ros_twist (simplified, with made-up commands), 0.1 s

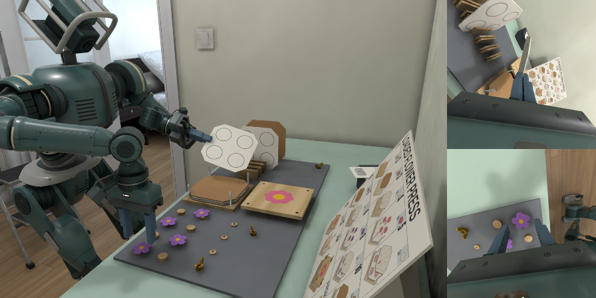R 508 -322 815, 0 -1 -100, -100 0 0, 53. L 478 75 908, 96 9 -28, 28 -55 79, 1. Base. Camera 959 -818 1232, -41 85 -33, 91 42 -4

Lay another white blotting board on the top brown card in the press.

right_twist: {linear: {x: 0.000, y: 0.000, z: 0.000}, angular: {x: 0.00, y: 0.00, z: 0.00}}
right_gripper: {position: 0.053}
left_twist: {linear: {x: -0.017, y: -0.090, z: -0.010}, angular: {x: -0.66, y: 0.20, z: 0.12}}
left_gripper: {position: 0.000}
cmd_vel: {linear: {x: 0.000, y: 0.000}, angular: {z: 0.00}}
